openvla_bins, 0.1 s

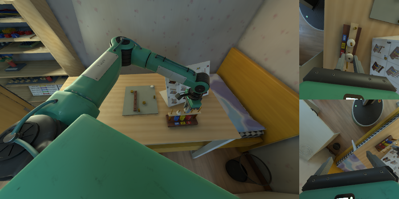R 517 105 164, 0 63 78, -89 -35 28, 110. L 224 57 604, 0 63 78, -9 -78 62, 27. Base. Head 27 51. Camera 658, 0 -63 -78

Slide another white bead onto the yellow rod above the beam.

128 128 128 128 128 128 255 128 132 134 128 128 128 0 128 128 128 128 128
